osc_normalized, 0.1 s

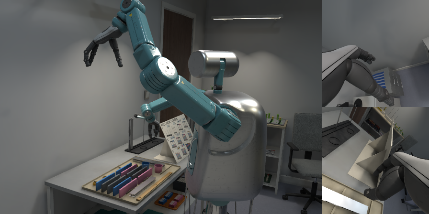R 349 -618 201, 1 -3 -100, -54 -84 2, 26, tips 15 18 124, 15 76 126, 6 43 74. L 478 184 705, 0 0 -100, -100 0 0, 96, tips 15 12 123, 21 -106 124, 4 -106 125. Base. Camera 211 1231 750, 5 -98 -18, -100 -6 4

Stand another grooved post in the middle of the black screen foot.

[-0.067, 0.059, -0.121, 0.005, 0.006, 0.036, 0.40, 0.000, 0.000, 0.000, 0.000, 0.000, 0.000, 0.000, 0.000, 0.000, 0.000, 0.000, 0.000, 0.000, 0.000, 0.000, -1.00, 0.000, 0.000, 0.000, 0.000, 0.000, 0.000, 0.000, 0.000, 0.000, 0.000, 0.000, 0.000]
